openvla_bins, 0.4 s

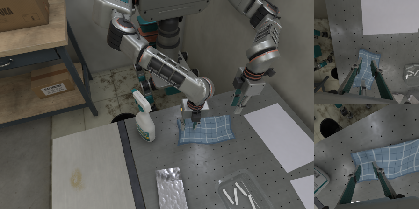R 146 99 842, 1 57 82, 100 -8 4, 42. L 338 9 787, 1 64 77, 10 76 -64, 31. Camera 1542, -1 -57 -82

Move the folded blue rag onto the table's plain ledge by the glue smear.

128 133 133 128 128 128 74 128 128 128 128 128 128 55
